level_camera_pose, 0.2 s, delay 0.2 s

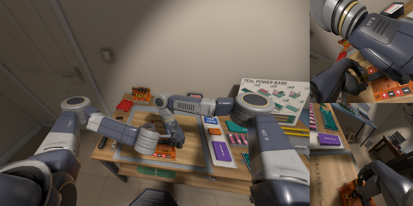R 106 515 251, 0 100 0, 51 0 -86, 21, tips 15 29 124, 24 65 125, 6 65 125, -10 40 66, -21 39 59. L -20 516 265, -1 100 0, 8 0 -100, 21, tips 15 -29 124, 24 -65 125, 7 -64 125, -10 -40 66, -22 -39 60. Base. Camera 1462, 0 69 72, 100 0 0
R526629313500600500551500414021t500500500i500500500m500500500r500500500l500500500 L495629316499600500508500400021t500500500i500500500m500500500r500500500l500500500 B500500500

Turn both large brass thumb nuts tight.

R526629313500600500497500400001t503525491i499490497m500490496r500500496l501501496 L495629316500600500456500410002t501481493i499508498m500507497r500500496l502500496
